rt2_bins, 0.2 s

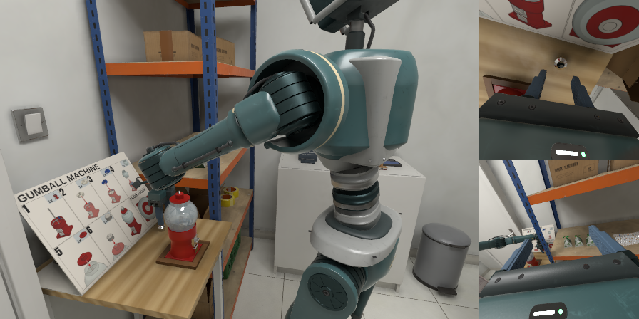R 345 -318 524, 75 66 -7, 66 -75 -1, 110. L 558 204 55, 0 0 -100, 51 -86 1, 49. Base. Camera -194 625 526, 64 -71 -30, -74 -67 0

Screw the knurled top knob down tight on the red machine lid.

0 128 128 128 128 128 128 0 134 133 113 128 128 128 142 128 128 128
